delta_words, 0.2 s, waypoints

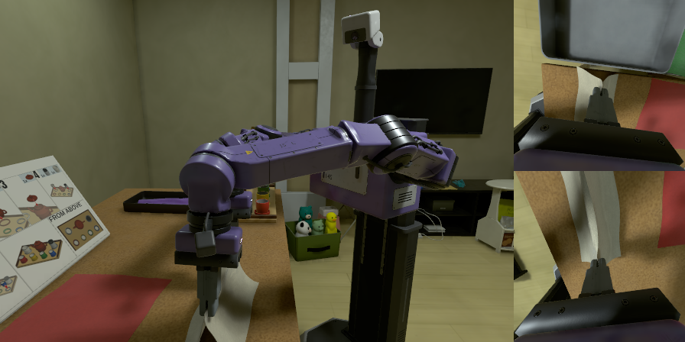R -60 308 592, 1 100 -8, -100 2 9, 2. L -78 307 398, -4 99 -12, -100 -2 10, 2. Base. Camera 410, 0 22 98, 100 1 0

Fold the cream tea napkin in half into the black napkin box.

R right 1 up 43 near 15 tipnear 4 cw 5 tipright 2 open 1 L left 16 up 44 near 13 tipnear 5 cw 5 tipleft 4 close 1
